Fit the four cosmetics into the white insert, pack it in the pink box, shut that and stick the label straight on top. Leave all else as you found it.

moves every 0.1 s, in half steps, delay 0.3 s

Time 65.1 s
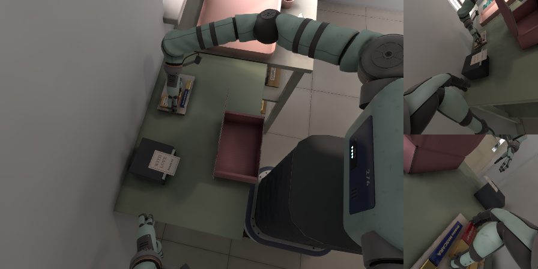C569 R477699360500600500480500402070t513498605i518580606m503581605e550637384 L472673245500600500540500408081t513510603i518411604m503410605e531641173

Rt500506500i499496500m501498500
R502496500t500502500i500499500m500499500
Rt500499500i500501500m500501500
Ri500502500m500502500
Rt500498500i500502500m500502500
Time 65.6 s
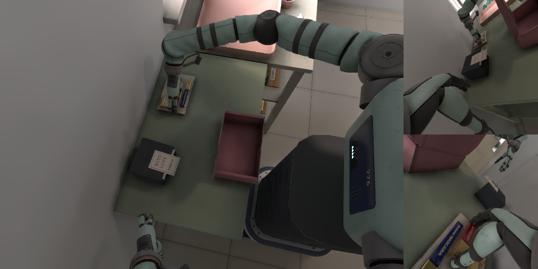C569 R477699360500600500480500402070t513497605i518580606m503581605e550637384 L472673245500600500540500408081t513510603i518411604m503410605e531641173

Rt500498500i500502500m500503500
R504494500t500495499i500505499m500507500
R504492500t500495499i500505499
R504488498
R504470498i500503500m500502500
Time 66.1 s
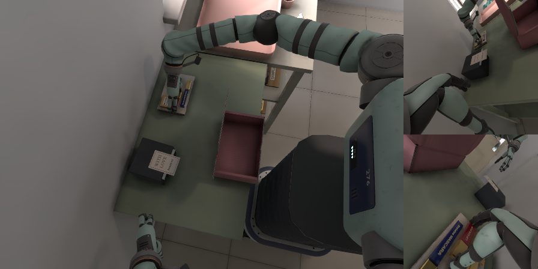C569 R477699360500600500480500402077t513494604i518584605m503584605e550637384 L472673245500600500540500408081t513510603i518411604m503410605e531641173

R502452498500502500500
R497436486500514500500
R493430469500530500500
R488440451500546500500t500499500
R485452440500558500500e503454514
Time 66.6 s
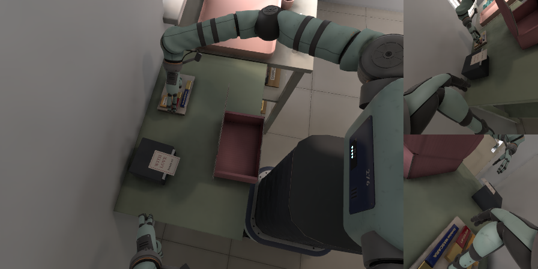C569 R477694360500600500479500402081t513490603i518589604m503589605e551634386 L472673245500600500540500408081t513510603i518411604m503410605e531641173

R483464438498562500500e496452504
R483474440498560500500e489454493
R487482445498554500500
R488488449498548502500
R488488455500544502500
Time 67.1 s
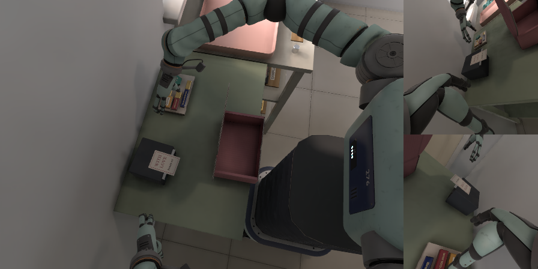C569 R473680347500600501439501421081t513489603i518587605m503590605e553622391 L472673245500600500540500408081t513510603i518411604m503410605e531641173

R490492457500542500500
R491498463500538500500
R493500467500532500500
R498498480498520500500
hold
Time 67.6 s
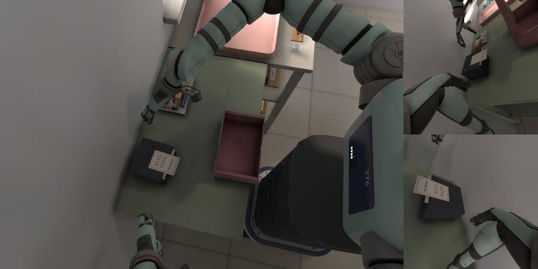C569 R469677333500600500411500455081t513489603i518587605m503590605e547611385 L472673245500600500540500408081t513510603i518411604m503410605e530641173

hold
hold
hold
hold
B498493500
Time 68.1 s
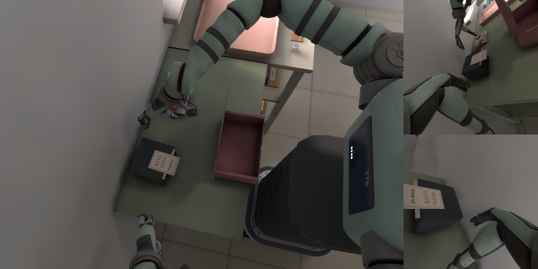C569 R468677329500600500405500470081t513489603i518587605m503590605e545610381 L472673245500600500540500408081t513510603i518411604m503410605e530641173

B494481500
B490467501
B487456501
B484448501
B482444500
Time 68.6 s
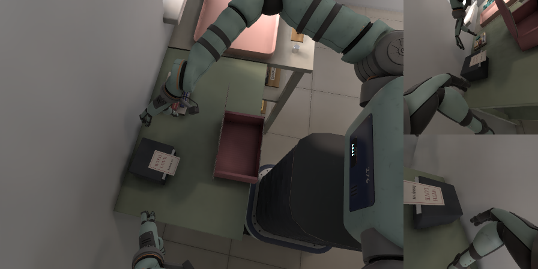C569 R470678332501600500405501470081t513489603i518587605m503590605e547610385 L474674249501600501540501408081t513510603i518411604m503410605e532641176

B482443500
B483446501
B485451501
B488460500
B492472500
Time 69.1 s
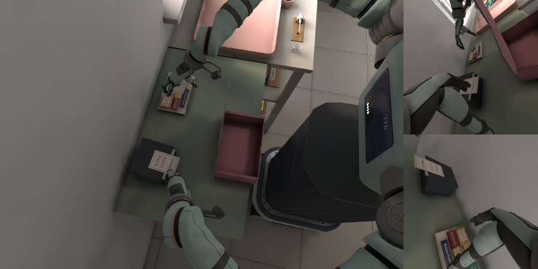C569 R486677360500600500405500469081t513489603i518587605m503590605e560610410 L489673277500600500540500408081t513510603i518411604m503410605e547641201

R499498494502500500500 B496486500
hold
hold
hold
hold
